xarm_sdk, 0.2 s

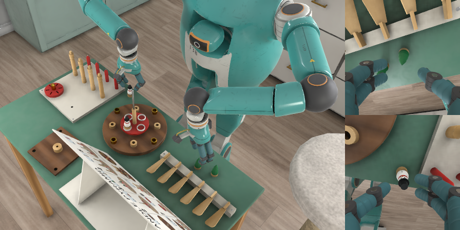R 331 -197 49, -9 -9 -99, 20 -98 7, 35, tips 0 -26 145, 12 26 147, -12 26 146. L 429 196 71, -7 11 -99, -45 -89 -7, 44, tips 0 31 145, 12 -30 146, -12 -30 146. Base. Camera 1012 501 976, -54 -39 -75, -62 78 4
right.set_servo_cartesian([330.6, -197.0, 48.7, 175.9, 5.8, 11.3])
right.set_gripper_position(235)
right.move_thumb(0.0, -26.2, 145.4)
right.move_index(11.5, 25.5, 146.5)
right.move_middle(-11.5, 25.9, 146.2)
left.set_servo_cartesian([429.5, 195.8, 70.8, -175.9, 6.4, -26.2])
left.set_gripper_position(295)
left.move_thumb(0.0, 31.1, 145.3)
left.move_index(11.5, -29.7, 146.3)
left.move_middle(-11.5, -29.7, 146.3)
base.move(0.0, 0.0, 0.0)

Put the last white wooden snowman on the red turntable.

right.set_servo_cartesian([330.7, -197.0, 34.9, 175.9, 5.8, 11.5])
right.set_gripper_position(177)
right.move_thumb(0.0, -21.1, 145.4)
right.move_index(11.5, 20.5, 146.5)
right.move_middle(-11.5, 21.9, 146.2)
left.set_servo_cartesian([429.5, 195.7, 71.0, -175.9, 6.3, -26.3])
left.set_gripper_position(296)
left.move_thumb(0.0, 31.2, 145.2)
left.move_index(11.5, -29.2, 146.2)
left.move_middle(-11.5, -29.3, 146.3)
base.move(-0.1, 0.0, 0.0)
